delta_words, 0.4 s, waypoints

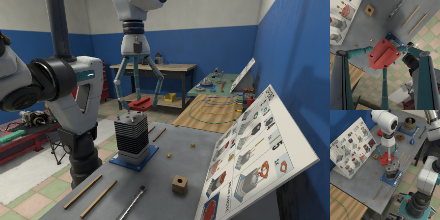R -84 173 519, 1 100 0, -96 1 28, 84, tips 0 -47 199, 41 25 199, -44 25 200. Camera 392, -1 36 93, 100 2 0

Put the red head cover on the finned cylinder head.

R left 40 down 9 away 10 ccw 2 tipleft 1 close 15t500518498i477487496m526484496
